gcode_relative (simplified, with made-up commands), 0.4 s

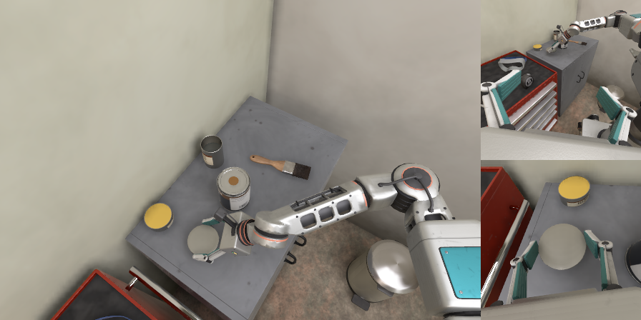R 615 -537 61, 72 -3 -70, -5 -100 0, 93. L 395 110 330, 19 -91 -36, -98 -14 -17, 144. Camera 458 -296 900, 9 -53 -84, -99 -13 -2

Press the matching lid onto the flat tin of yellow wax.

T1 G91 G1 X75.5 Y-30.7 Z7.4 A0.1 B0.0 C-5.6 S83.0
